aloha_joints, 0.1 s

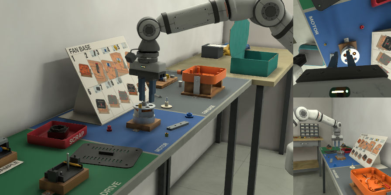R joints -46 43 63 0 74 126, 526 475 113, 0 0 -100, 99 17 0, 26. Torso joints 362. Camera -414 1533 498, 64 -72 -26, -74 -67 2
[-0.796, 0.747, 1.099, -0.001, 1.296, 2.197, 0.23, 0.362]

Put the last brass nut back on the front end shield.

[-0.804, 0.725, 1.138, 0.006, 1.282, 2.038, 0.23, 0.362]
